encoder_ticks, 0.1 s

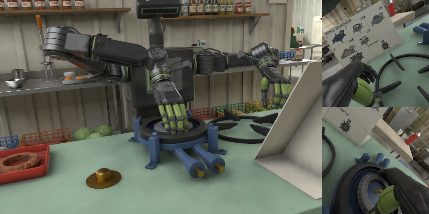R joints 119 35 -110 121 -110 72 -91, 460 -95 62, 0 0 -100, 100 1 0, 96, tips 15 -13 122, 21 110 121, 4 112 122, -13 108 121, -28 104 102. L joints 83 84 -71 132 -112 61 -123, 429 274 75, 15 -22 -97, -99 0 -15, 32, tips 15 -23 124, 21 -71 125, 4 -70 125, -12 -71 121, -27 -73 110. Torso joints 260. Base. Camera 1195 -368 325, -92 29 -25, 31 95 -5
3397,2452,793,3421,798,2867,1011,96,15,-13,122,21,110,121,4,112,122,-13,108,121,-28,104,102,2989,3007,1235,3554,778,2739,652,32,15,-23,124,21,-71,125,4,-70,125,-12,-71,121,-27,-73,110,260,0,0,2048

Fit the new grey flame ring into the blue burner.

3393,2451,790,3422,793,2867,1014,94,15,19,126,20,94,125,5,102,124,-11,100,123,-28,105,101,2989,3007,1235,3554,778,2739,652,32,15,-23,124,21,-71,125,3,-71,125,-12,-72,121,-27,-73,110,260,0,0,2048
